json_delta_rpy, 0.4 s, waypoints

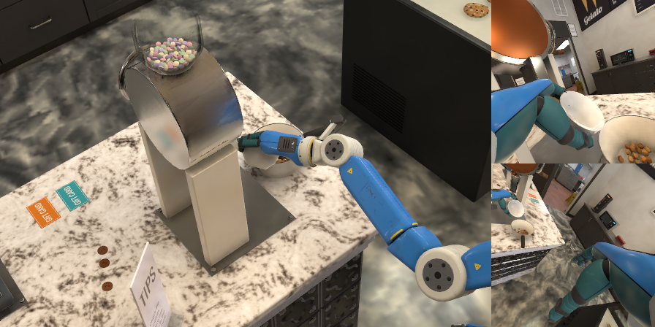R 510 -340 394, 0 0 -100, 100 0 0, 96, tips 15 -12 123, 21 106 124, 4 106 125. L 797 60 144, 57 -28 -77, -81 -35 -47, 81, tips 15 -1 124, 21 -102 125, 4 -92 126. Base. Camera 321 1018 1282, 32 -59 -74, -91 -40 -8

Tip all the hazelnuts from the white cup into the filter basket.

{"right": {"position": {"x": -0.7, "y": 0.3, "z": 0.5}, "rotation": {"roll": 0.0, "pitch": -0.1, "yaw": 0.0}}, "left": {"position": {"x": -51.3, "y": 27.5, "z": 1.3}, "rotation": {"roll": -18.3, "pitch": 2.3, "yaw": -0.4}, "grip": 0.69, "thumb": {"thumb_x": 2.5, "thumb_y": -33.3, "thumb_z": -2.2}, "index": {"index_x": -0.5, "index_y": 12.5, "index_z": 3.2}, "middle": {"middle_x": -0.2, "middle_y": 9.1, "middle_z": -1.2}}, "base": {"forward": 0.1, "left": -0.2, "turn_left": 0.0}}
